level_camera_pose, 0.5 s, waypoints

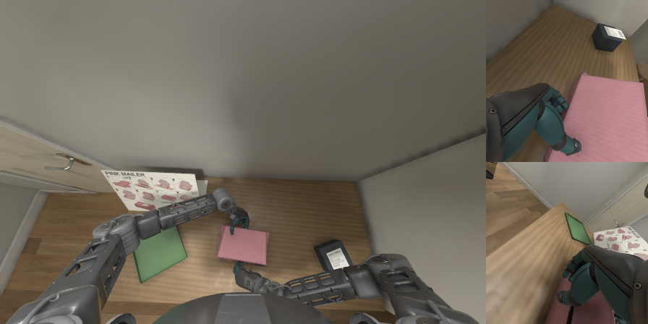R 10 866 -197, 2 99 17, -99 0 15, 27, tips 15 26 124, 21 68 125, 4 68 126, -13 69 121. L -20 863 -18, -12 65 -75, -76 -54 -35, 67, tips 15 -6 125, 21 -89 125, 4 -88 125, -13 -89 122. Base. Head 0 69. Camera 950, 0 93 36, 100 0 0
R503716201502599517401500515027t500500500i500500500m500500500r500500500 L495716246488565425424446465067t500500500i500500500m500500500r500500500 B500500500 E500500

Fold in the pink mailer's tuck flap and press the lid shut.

R503716202502599517401500515027t500499500i501499500m500499499r499499500 L495716245488567427423447464067t500501500i501504500m500499500r500499500
